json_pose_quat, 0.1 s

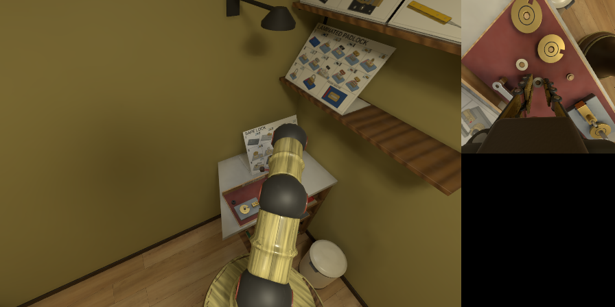R 300 -601 36, 0 1 -100, -50 87 1, 24. Base. Camera 28 119 1085, 45 -54 -71, -77 -64 0
{"arm": {"position": [0.300, -0.601, 0.036], "rotation": [0.000, -0.258, 0.966, 0.003], "gripper": 0.024}, "base": [0.000, 0.000, 0.000]}

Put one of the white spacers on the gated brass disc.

{"arm": {"position": [0.300, -0.601, 0.044], "rotation": [0.001, -0.258, 0.966, 0.002], "gripper": 0.014}}
